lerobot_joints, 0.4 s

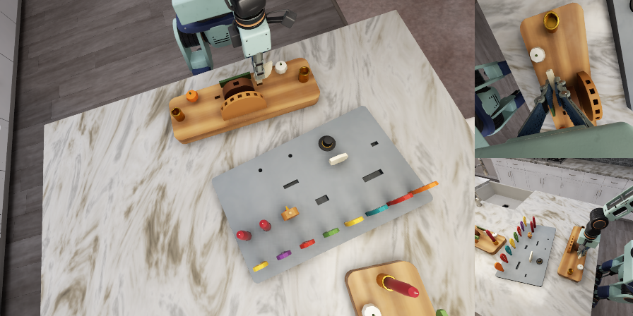R joints -21 13 -4 132 2 35 -79, 359 103 95, 0 0 -100, 100 8 0, 7. Torso joints 438. Camera 811 76 700, -33 -11 -94, 16 97 -17
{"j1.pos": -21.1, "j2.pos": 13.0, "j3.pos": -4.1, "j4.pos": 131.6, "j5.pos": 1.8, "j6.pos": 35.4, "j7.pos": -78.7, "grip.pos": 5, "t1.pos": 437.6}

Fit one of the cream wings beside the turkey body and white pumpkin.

{"j1.pos": -21.5, "j2.pos": 13.5, "j3.pos": -4.1, "j4.pos": 131.6, "j5.pos": 1.4, "j6.pos": 34.9, "j7.pos": -78.3, "grip.pos": 0, "t1.pos": 437.7}
